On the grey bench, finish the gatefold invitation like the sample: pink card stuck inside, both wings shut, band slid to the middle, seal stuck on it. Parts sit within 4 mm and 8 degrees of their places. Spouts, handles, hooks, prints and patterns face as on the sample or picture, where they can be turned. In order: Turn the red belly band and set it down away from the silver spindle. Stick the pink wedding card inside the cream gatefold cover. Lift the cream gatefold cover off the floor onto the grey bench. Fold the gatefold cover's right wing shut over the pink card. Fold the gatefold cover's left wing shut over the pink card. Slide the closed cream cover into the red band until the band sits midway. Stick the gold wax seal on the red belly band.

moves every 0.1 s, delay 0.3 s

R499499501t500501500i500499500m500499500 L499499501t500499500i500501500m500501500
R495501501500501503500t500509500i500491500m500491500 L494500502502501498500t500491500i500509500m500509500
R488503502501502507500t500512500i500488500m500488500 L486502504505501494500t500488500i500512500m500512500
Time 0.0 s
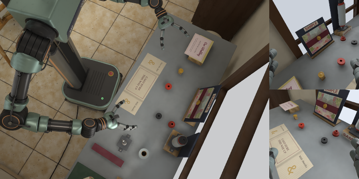C574 R492802303576553537541504409126t500425646i512574647m488574647e373744290 L555792405547534419413534464126t500575645i512426647m488426647e451775475

R478508500502504513500t500511499i500489499m500489499 L474506508509502487500t500489500i500511500m500511500
R468513497502507520500t500508499i500490499m500490499 L460509511514504481500t500492500i500511500m500511500
R465513492501511523500t500506500i500489500m500489500 L452511513517505478500t500494500i500511500m500511500
R469511485499514522500t500506500i500488500m500488500 L452511513517506477500t500494500i500511500m500511500
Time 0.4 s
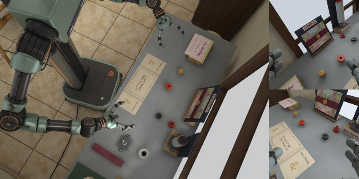C574 R489804303573558536539508408111t500435646i512563647m488563647e372742289 L552793406549535420415541467111t500565646i512436647m488436647e449775476

R475509478498516522500t500506500i500488500m500488500 L452512513517506477500t500494500i500511500m500511500
R483506471496519520500t500507500i500488500m500488500 L453512513517505477500t500493500i500511500m500511500
R488503465494521518500t500508500i500489500m500489500 L452512513518505476500t500492500i500511500m500511500
R493500463492521513500t500509500i500495500m500495500 L455511512517505478500t500492500i500511500m500511500
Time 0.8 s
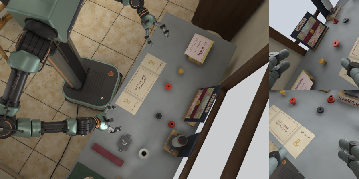C574 R475810297556579525518518403089t500444646i512550647m488550647e373726280 L532798412555538425433573487090t500557646i512449647m488449647e428774482

R497498463491521510500t500509500i500496500m500496500 L457510511516505479500t500491500i500512500m500512500
R500498470492517507500t500509500 L466508510512504483500t500491500i500512500m500512500
R501499479494512505500t500499500i500497500m500497500 L477506507509503488500t500491500i500512500m500512500
R501499489497507503500t500509499i500490499m500490499 L488504504505502494500t500489500i500513500m500513500
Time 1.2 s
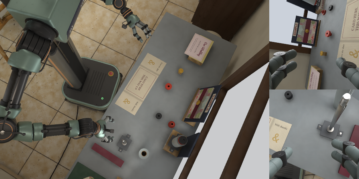C574 R470812281539592502484509402068t500453646i512539647m488539647e377719275 L512803417562536431461591513068t500547646i512463647m488463647e405766484

Rt500501500i500499500m500499500 L496501502t500488500i500506500m500506500
Rt500512498i500494499m500494499 Lt500487499i500506499m500506499
Rt500501500i500504500m500504500 Lt500487499
Rt500499500 Lt500495499i500506499m500506499
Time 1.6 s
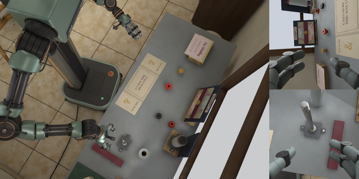C574 R470812273533594491469501405055t500461645i512533646m488533646e377727278 L503806420565534433476594524041t500535646i512477647m488477647e394760484

Rt500496501 Li500501500m500501500
Lt500497500i500501500m500501500
Lt500486496i500508497m500508497
R499498502 Lt500496500i500500501m500500501
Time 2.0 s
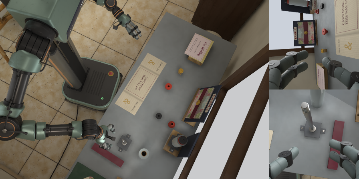C574 R470812273533594491469501405055t500463645i512535646m488535646e377727278 L503806420565534432476594524024t500523645i512482646m488482646e394760484

L499499502t500495498i500505499m500505499
R500499501 Lt500504502i500496501m500496501
hold
Li500496501m500496501 B499500497
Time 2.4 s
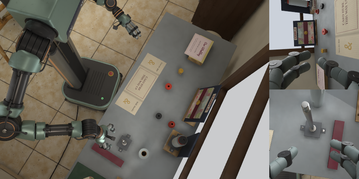C574 R470812273533594491469501405057t500462646i512536646m488536646e377727278 L503806420565534432476594524014t500516644i512485646m488485646e394760484

B496501485
B491503467
L498499501500500499500 B487505452
B485506444
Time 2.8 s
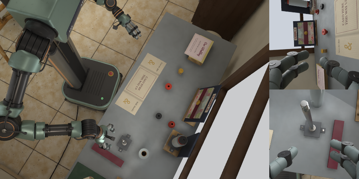C574 R469812273533594490468501405057t500462646i512536646m488536646e377727278 L503806419565534432476594525019t500519645i512483646m488483646e394760485

B485505444
B488504455
B493502473
hold
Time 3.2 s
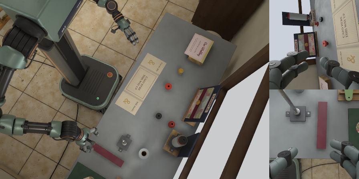C574 R447812269531594487456501410057t500462646i512536646m488536646e356727286 L499805410556534424480594528019t500519645i512482646m488482646e399760489

L504501499
hold
hold
hold
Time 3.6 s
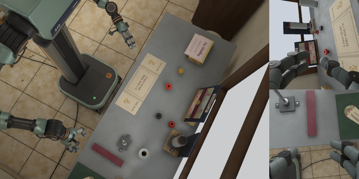C574 R430811268530594483448502414057t500462646i512536646m488536646e341727293 L495805404549534419483594529019t500519645i512482646m488482646e404760491

hold
hold
hold
hold
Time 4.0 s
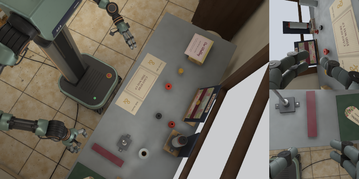C574 R431812268530594484449501414057t500462646i512536646m488536646e342727293 L496806403549534420483594529019t500519645i512482646m488482646e404760491

R500500501 L500501501
R500505501e500506500 L500506501e500506500
R500513501e500514500 L500513501e500514500
R500520501e500522501 L500520501e500520500
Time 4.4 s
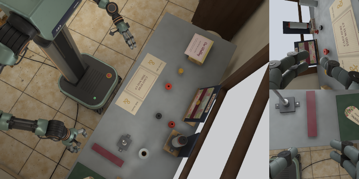C574 R431812268530594484449501414057t500462646i512536646m488536646e342727293 L496806403549534420483594529019t500519645i512482646m488482646e404760491

R500524501e500529505 L500524501e500522499
R500525501e500531506 L500525501e501522498
R500521501e500525502 L500522501e500521499
R500518501e500519499 L500519501e500520500
